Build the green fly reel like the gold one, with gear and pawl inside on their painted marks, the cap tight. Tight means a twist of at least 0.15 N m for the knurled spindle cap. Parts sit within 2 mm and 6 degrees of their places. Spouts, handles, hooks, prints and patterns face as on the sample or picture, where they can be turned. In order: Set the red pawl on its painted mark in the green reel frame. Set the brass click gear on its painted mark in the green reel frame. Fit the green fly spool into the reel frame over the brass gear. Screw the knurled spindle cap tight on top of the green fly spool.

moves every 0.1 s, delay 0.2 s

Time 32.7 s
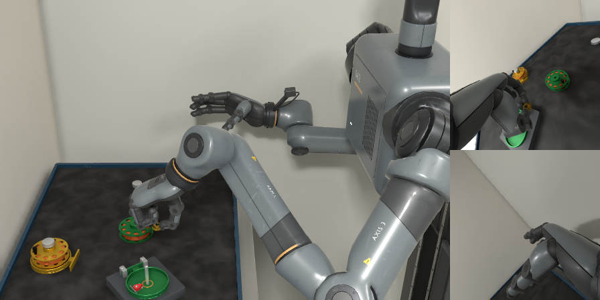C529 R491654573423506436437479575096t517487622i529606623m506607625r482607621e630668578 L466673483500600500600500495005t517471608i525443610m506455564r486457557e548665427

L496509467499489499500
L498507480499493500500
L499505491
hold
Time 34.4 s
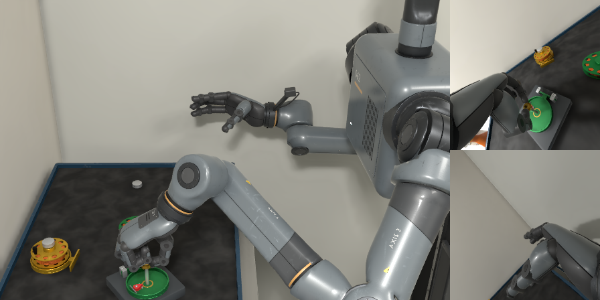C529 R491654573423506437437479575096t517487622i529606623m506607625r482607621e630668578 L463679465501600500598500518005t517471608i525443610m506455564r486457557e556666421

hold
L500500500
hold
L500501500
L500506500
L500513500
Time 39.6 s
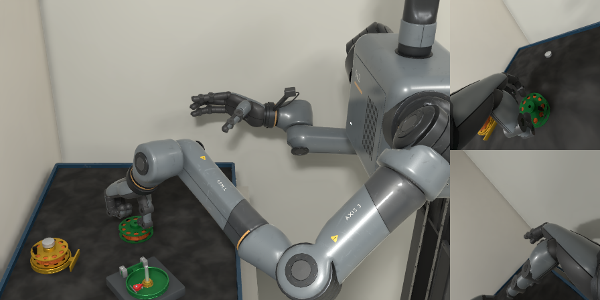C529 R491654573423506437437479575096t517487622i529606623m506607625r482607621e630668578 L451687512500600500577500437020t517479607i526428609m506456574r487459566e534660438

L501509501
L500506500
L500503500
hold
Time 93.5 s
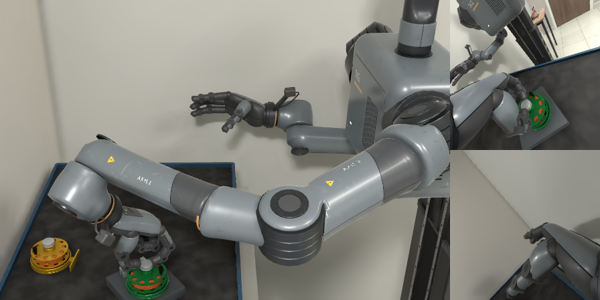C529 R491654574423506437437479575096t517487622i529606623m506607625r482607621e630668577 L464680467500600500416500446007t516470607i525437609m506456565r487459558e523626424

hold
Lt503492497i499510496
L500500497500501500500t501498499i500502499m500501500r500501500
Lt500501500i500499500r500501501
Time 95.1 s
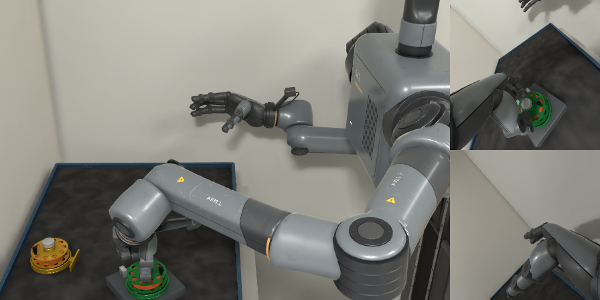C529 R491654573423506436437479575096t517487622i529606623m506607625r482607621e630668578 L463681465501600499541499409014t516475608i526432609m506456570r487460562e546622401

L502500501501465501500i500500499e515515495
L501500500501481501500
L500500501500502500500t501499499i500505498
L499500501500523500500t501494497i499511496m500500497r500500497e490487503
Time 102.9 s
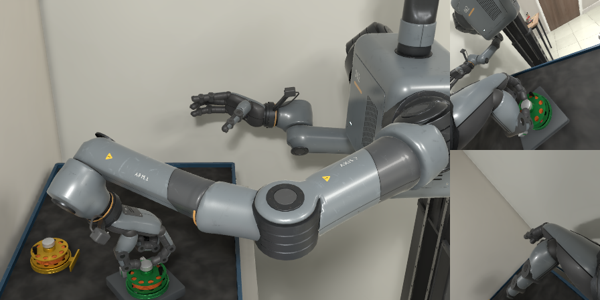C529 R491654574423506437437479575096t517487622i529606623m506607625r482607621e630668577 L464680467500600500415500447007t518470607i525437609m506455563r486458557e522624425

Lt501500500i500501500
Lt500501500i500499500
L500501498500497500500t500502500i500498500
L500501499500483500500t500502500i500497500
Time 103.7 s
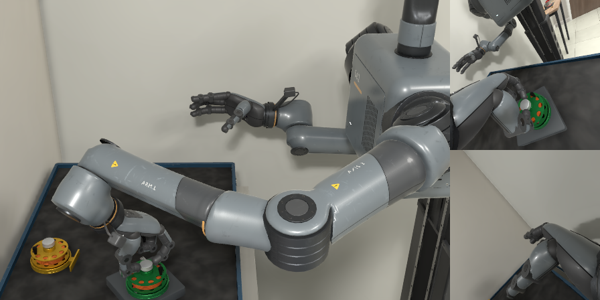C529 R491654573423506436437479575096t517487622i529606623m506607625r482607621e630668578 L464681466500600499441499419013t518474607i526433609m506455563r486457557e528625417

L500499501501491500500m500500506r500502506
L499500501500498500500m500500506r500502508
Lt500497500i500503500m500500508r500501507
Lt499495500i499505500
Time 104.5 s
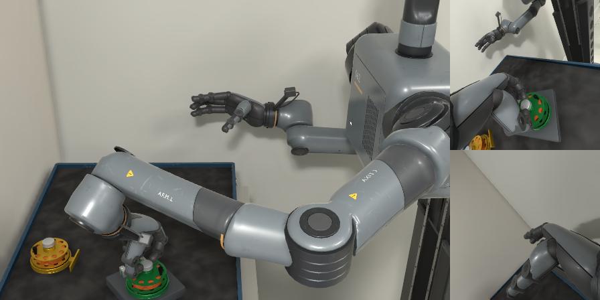C529 R491654573423506437437479575096t517487622i529606623m506607625r482607621e630668578 L464680466500600500460500408008t517471608i525436610m506456575r487460567e532626413

Lt502488494i499513492m500500497r500500497
Lt502485494i499515492
L500500500500501500500t502489495i499513493m500500497r500500497
L500500500500507500500t501492498i499510496m500500497r500500497e496497504
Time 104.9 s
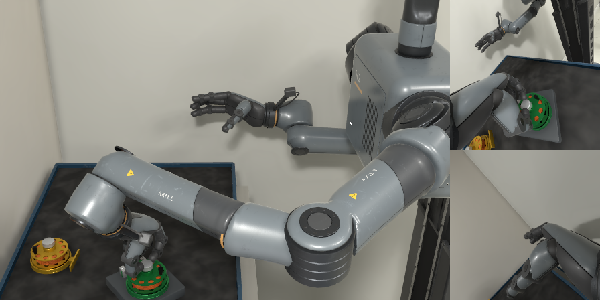C529 R491654574423506437437479575096t517487622i529606623m506607625r482607621e630668578 L464680466500600500460500408007t517471607i525437609m506456573r487460565e532626413

L500500500500514500500t501493497m500500497r500500497
L501501500500523500500t501491496i499512494m500500497r500500497
L501501500500529500500t501489495i499513493m500500497r500500497
L501501499500532500500t501486494i499515491m500500497
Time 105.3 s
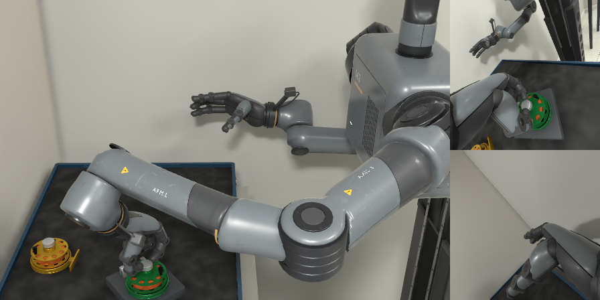C529 R491654574423506437437479575096t517487622i529606623m506607625r482607621e630668577 L464680466500600500443500418007t518471607i525437609m506456569r487460561e528625417

L501501499499531500500t501484493i499516490m500500497r500499498
L500501499499520500500t501483492i499518489m500500497r500499498
hold
Lt500483492m500499498r500499499
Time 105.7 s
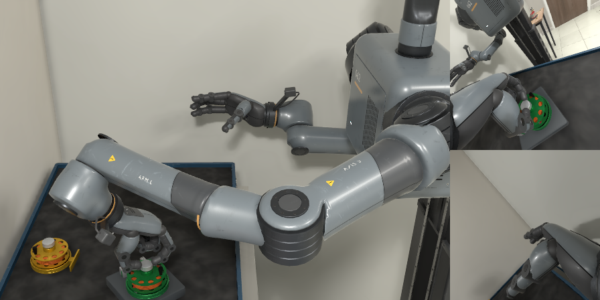C529 R491654574423506437437479575096t517487622i529606623m506607625r482607621e630668577 L464680466500600500416500446007t519471607i525438609m506456566r487459558e523625424

hold
Lt499487495i499514493
L500501499500501500500t500495499i500505498m500501500
Lt500501500i500499500m500501501r500501500
Lt500502500
L499501499500497500500t500503500i500498500
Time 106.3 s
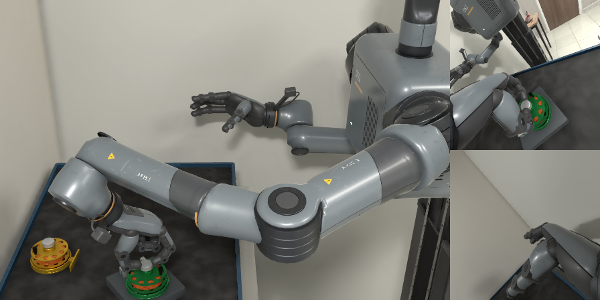C529 R491654574423506437437479575096t517487622i529606623m506607625r482607621e630668577 L464680466500600500415499448008t520471607i525437609m506455563r487458557e522625425

L499501500500480500500t500503501i500497500e508498487
L499500500500462500500t500503500i500497500
L499500499501453500500t500501500i500497500
L499499498501451500500i500497500m500500501r500500501
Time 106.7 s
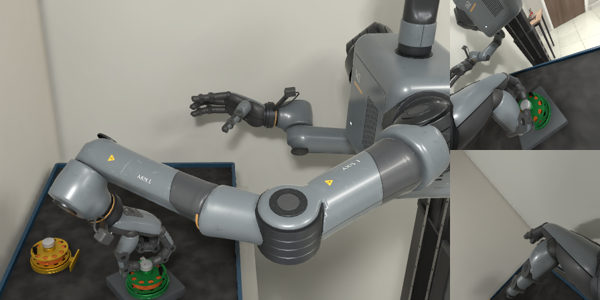C529 R491654574423506437437479575096t517487622i529606623m506607625r482607621e630668578 L464680466500600499421499438011t520473607i526435609m506456564r487459557e523625423

L499499499501451500500t499500500i500499500m500501505r500501505e535494466
L500499500501454500500t498501500m500501507r500500507
L500499501501471500500m500501507r500500507
L500499501501489500500m500499506r500500505
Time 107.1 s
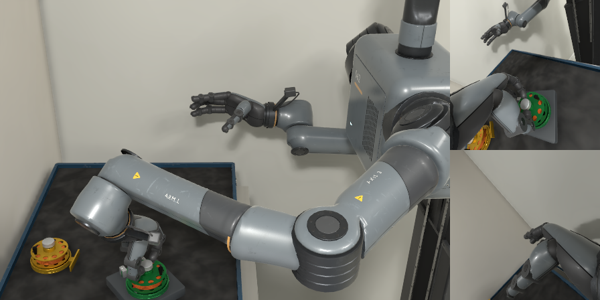C529 R491654573423506436437479575096t517487622i529606623m506607625r482607621e630668578 L463681465500600499480499402014t519474607i526432609m506456566r487459558e536625409

hold
Lt500498501i500503500r500500502
Lt500495501i500505500m500500501
Li500505500
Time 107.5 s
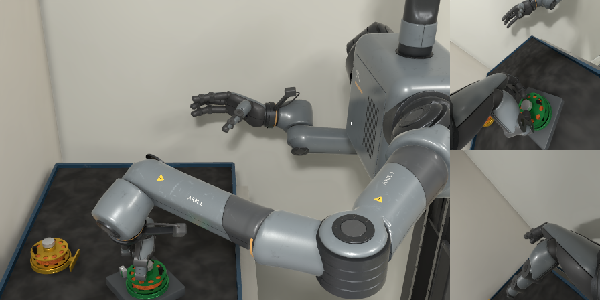C529 R491654573423506436437479575096t517487622i529606623m506607625r482607621e630668578 L463680466500600500506499400014t518475607i526432609m506456574r487460566e541623405

Lt500496500i500505500
Lt500502499i500501499
Lt501495497i500508496m500500499r500500498
Lt502486493i499514491m500500497r500500497
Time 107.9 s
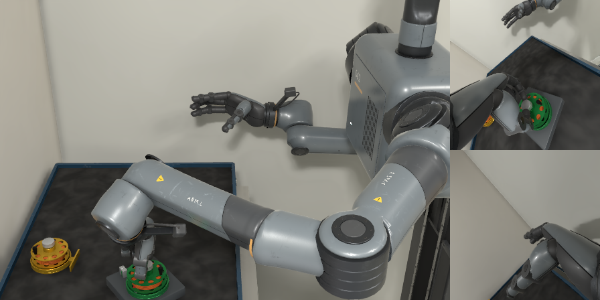C529 R491654574423506437437479575096t517487622i529606623m506607625r482607621e630668578 L463680466500600500506500400008t518472607i525437609m506456575r487460567e541623405

Lt502484493i499516491
L500500499500501500500t501487495i499513493m500500497r500500497
L500500500500507500500t502486494i499515492m500500497r500500497
L501501500500514500500t502484492i499517490m500500497
L501501500500523500500t502482491i498518488m500500497r500500497
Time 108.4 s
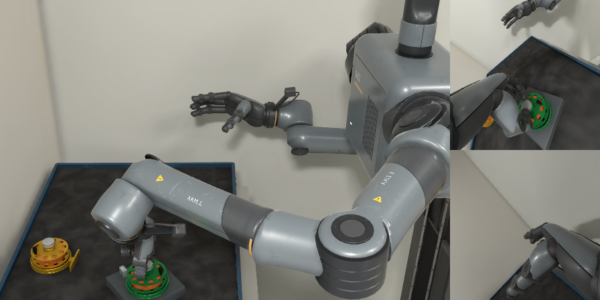C529 R491654574423506437437479575096t517487622i529606623m506607625r482607621e630668578 L463680466500600499502499400007t518471607i525438609m506456571r487459563e540623405

L501501500500529500500m500500497
L501501500500532500500m500500497r500500497
L501501500500533500500m500500497r500499497e477501523
L502501499500534500500
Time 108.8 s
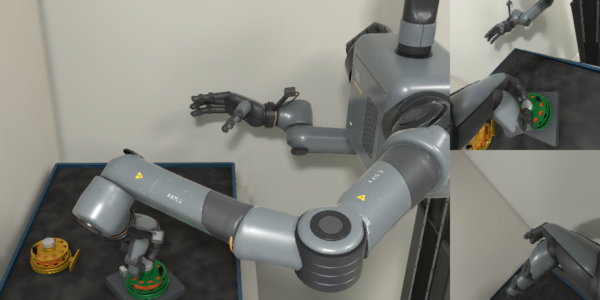C529 R491654574423506437437479575096t517487622i529606623m506607625r482607621e630668577 L463680466500600500470500405007t519471607i525437609m506456568r487459560e535625410

L502501499500533500500m500500497
L501501499500533500500m500499498r500499499
L500501499499531500500
L500501499499520500500e491497513
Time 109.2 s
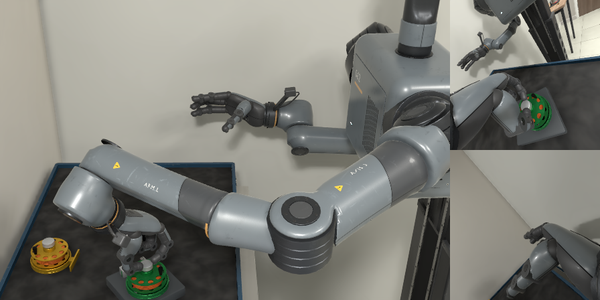C529 R491654574423506437437479575096t517487622i529606623m506607625r482607621e630668577 L464680466500600500429500429007t520471608i525438609m506456564r487459557e526625419

hold
hold
Lt498486494i499514492
Lt499495498i499505498
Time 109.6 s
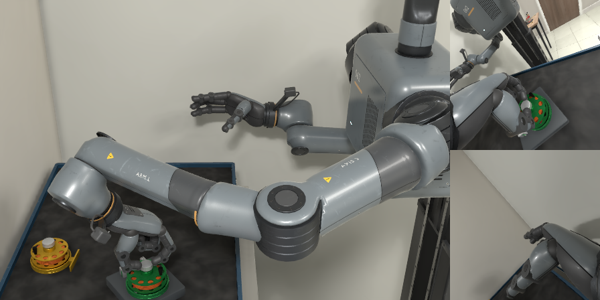C529 R491654574423506437437479575096t517487622i529606623m506607625r482607621e630668577 L464680466500600500415500447008t521471608i525437609m506455563r487458557e522625425

Lt500501500i500499500
Lt500502500
L499500499t500503500i500498500
L500497500t500501500i500501500
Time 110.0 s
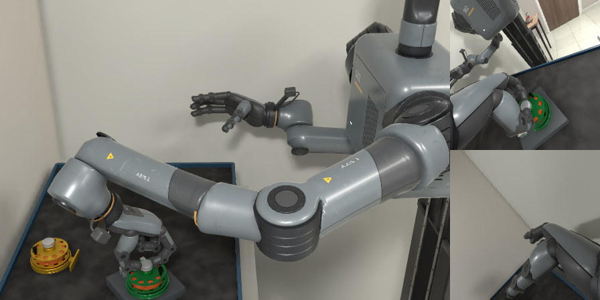C529 R491654574423506437437479575096t517487622i529606623m506607625r482607621e630668577 L464680466500600500415500448008t521471607i525437609m506455563r486458557e522625425

L501491500500499502500t500503500i500497500
L502486499500498503500t499508501i501491500m500501504r500501504
L505483497500495506500t498510500i501487500m500500506r500501505
L508482496500493510500t498508500m500500506r500501505
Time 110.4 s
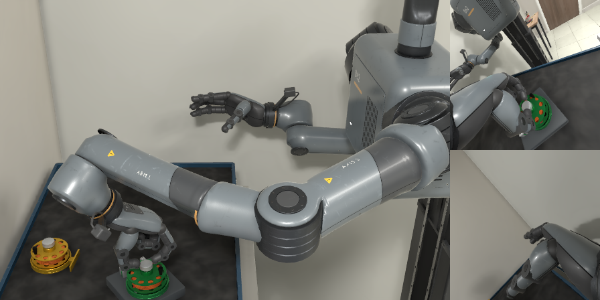C529 R491654573423506437437479575096t517487622i529606623m506607625r482607621e630668578 L464678466499600500415498447012t521474607i526435609m506455564r487458557e522624424

L511483495501491513500t498504500m500500506r500501506
L513484494501489514500m500500505r500501505e530488467
L513484494502489515500t499501500m500501505
L512484494503489515500r500500502
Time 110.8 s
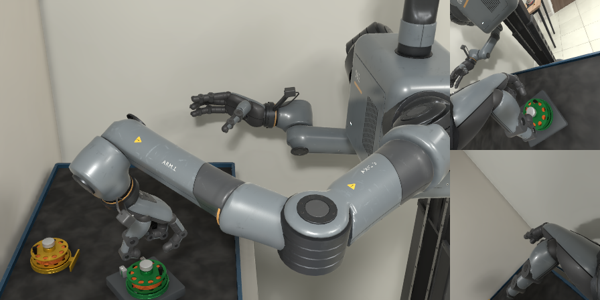C529 R491654573423506436437479575096t517487622i529606623m506607625r482607621e630668578 L467671464483599499423486438027t518483608i527423609m506456571r487459564e530621414

L512486494503489515500
L512485494503490515500
L513485494504490515500
L512485494505490515500
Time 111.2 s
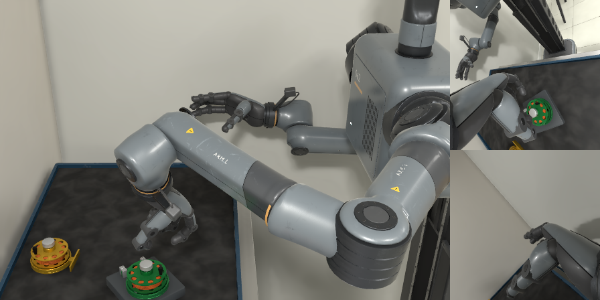C529 R491654573423506436437479575096t517487622i529606623m506607625r482607621e630668578 L472664461461592497439472426027t518484608i527423609m506457575r487460566e545616401

L511486494505491515500
L511487495505492513500
L508490496504494510500
L505494498503497506500
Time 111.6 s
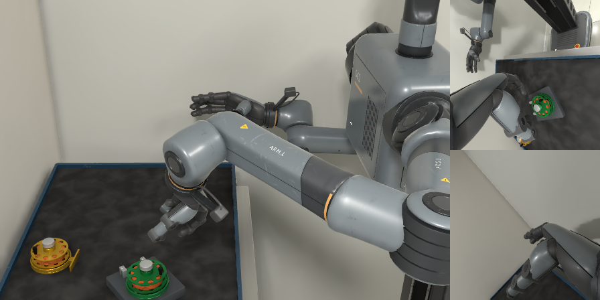C529 R491654573423506436437479575096t517487622i529606623m506607625r482607621e630668578 L476657459442581496458466416027t518484608i527423609m506457575r487460567e562608394

L502497499501499503500
hold
L499500500500500500500
hold
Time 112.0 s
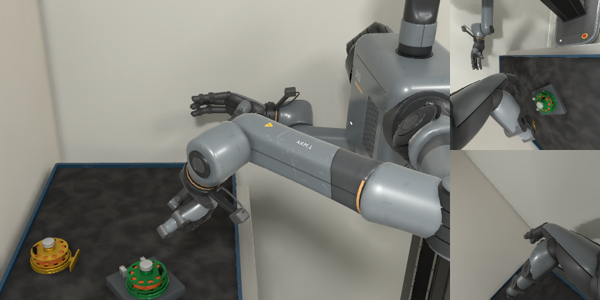C529 R491654573423506436437479575096t517487622i529606623m506607625r482607621e630668578 L478654458436576496465465413027t518484608i527423609m506457575r487460567e571601393

L500500500
hold
hold
hold
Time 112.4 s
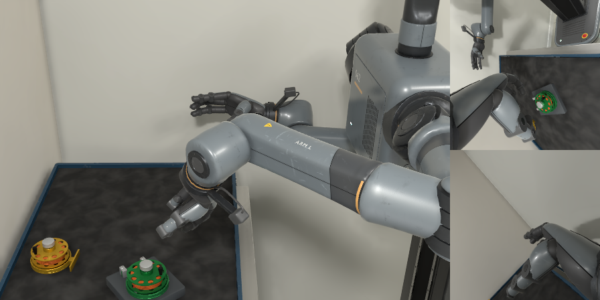C529 R491654573423506437437479575096t517487622i529606623m506607625r482607621e630668578 L478654458436577496465466413027t518484608i527423609m506457575r487460567e571601393

hold
hold
hold
hold
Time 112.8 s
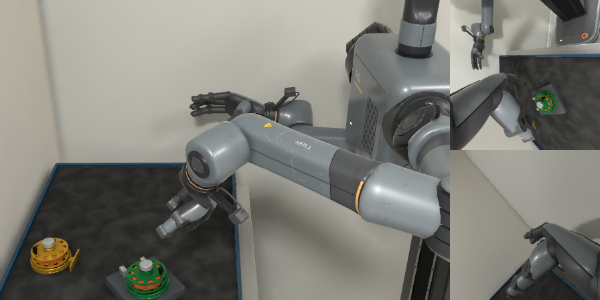C529 R491654573423506437437479575096t517487622i529606623m506607625r482607621e630668577 L478654458436577496464466413027t518484608i527423609m506457575r487460567e571601393

done
